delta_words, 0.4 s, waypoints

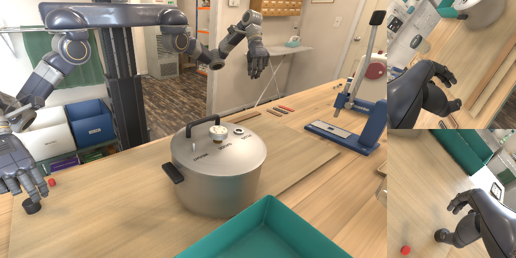R -372 367 349, 0 100 0, 76 0 -65, 44, tips 15 17 124, 24 76 125, 6 77 125, -10 40 66, -22 39 60. L 257 243 897, 0 100 1, -16 -1 99, 31, tips 15 -24 124, 24 -70 126, 6 -70 126, -10 -40 66, -21 -39 60. Base. Camera 450, 0 50 86, 100 0 0

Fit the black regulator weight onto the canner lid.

R left 20 down 9 near 4 tipaway 0 close 1t500500500i500500500m500500499r500500500l500500500 L right 0 open 1t500499500r500500499l499500499 B500500500
